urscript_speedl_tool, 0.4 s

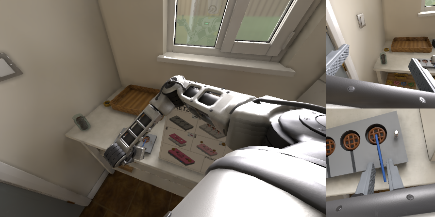R -119 524 277, 15 83 54, 96 0 -27, 21. L -518 151 -91, 6 7 100, 93 35 -8, 110. Base. Head -36 42. Camera 574, 0 67 74, 100 0 0

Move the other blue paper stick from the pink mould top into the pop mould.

speedl(in_tool([0.201, -0.014, -0.038, 0.00, 0.00, 0.00]), a=5) # right
rq_move(205) # right
speedl(in_tool([0.000, 0.000, 0.000, 0.00, 0.00, 0.00]), a=5) # left
rq_move(0) # left
set_base([0.000, 0.000, 0.000])
set_head([0.00, 0.00])
